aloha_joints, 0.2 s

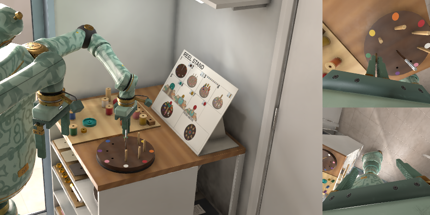R joints 130 42 -93 114 -101 122 -149, 375 -168 366, 0 0 -100, 0 -100 0, 110. L joints 94 87 -108 122 103 -86 62, 340 412 72, 1 1 -100, 0 -100 -1, 7. Torso joints 352. Base. Camera 980 -1145 1086, -27 84 -47, 94 33 5
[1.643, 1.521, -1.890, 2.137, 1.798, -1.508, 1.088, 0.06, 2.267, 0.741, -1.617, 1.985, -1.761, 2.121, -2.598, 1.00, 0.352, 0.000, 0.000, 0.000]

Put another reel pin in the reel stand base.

[1.632, 1.514, -1.895, 2.129, 1.787, -1.492, 1.083, 0.00, 2.267, 0.742, -1.616, 1.985, -1.761, 2.121, -2.598, 1.00, 0.352, 0.000, 0.000, 0.000]
